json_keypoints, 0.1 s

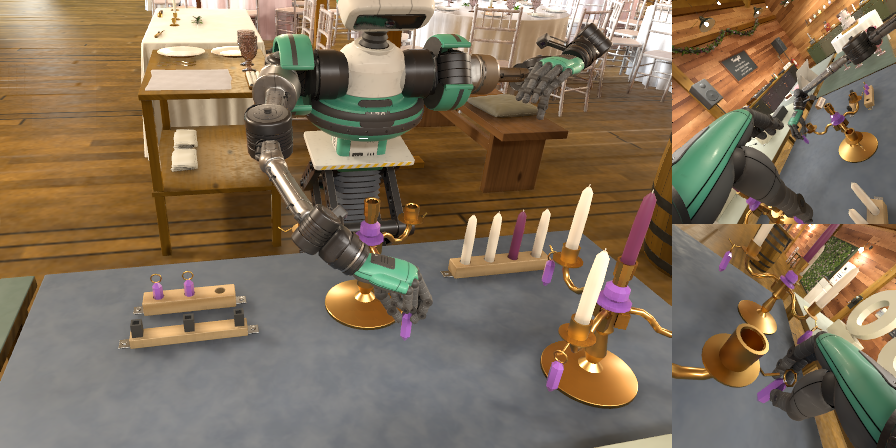R 708 -107 139, 13 27 -95, 31 90 30, 11, tips 15 33 124, 24 59 126, 6 59 125, -10 43 56, -22 41 51. L 382 263 392, 25 -44 -87, -43 75 -50, 96, tips 15 12 123, 21 -106 124, 4 -106 125, -13 -107 122, -28 -104 102. Base. Camera 1386 -409 716, -85 21 -49, 22 97 4
{"right": {"points": [692.4, -139.9, 253.2, 702.9, -121.0, 134.2, 712.6, -93.1, 143.5], "thumb": [15.5, 32.8, 124.3], "index": [24.0, 58.8, 125.8], "middle": [6.4, 58.7, 124.9], "ring": [-9.9, 42.8, 55.6], "little": [-21.7, 41.5, 50.8]}, "left": {"points": [352.6, 315.1, 496.1, 356.9, 306.1, 363.2, 407.4, 219.3, 421.3], "thumb": [15.1, 12.0, 123.1], "index": [21.1, -105.7, 124.2], "middle": [4.0, -106.2, 125.3], "ring": [-12.5, -106.9, 121.5], "little": [-28.1, -104.4, 102.2]}, "base": [0.0, 0.0, 0.000]}

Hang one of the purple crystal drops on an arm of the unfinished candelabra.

{"right": {"points": [689.2, -141.7, 254.5, 701.0, -117.6, 137.1, 706.5, -99.3, 143.1], "thumb": [17.5, 47.0, 119.6], "index": [22.5, 51.6, 123.3], "middle": [5.8, 54.0, 122.7], "ring": [-10.1, 42.6, 55.7], "little": [-21.1, 41.3, 51.2]}, "left": {"points": [352.3, 315.2, 496.2, 356.6, 306.2, 363.3, 407.0, 219.4, 421.5]}, "base": [0.0, -0.1, 0.000]}
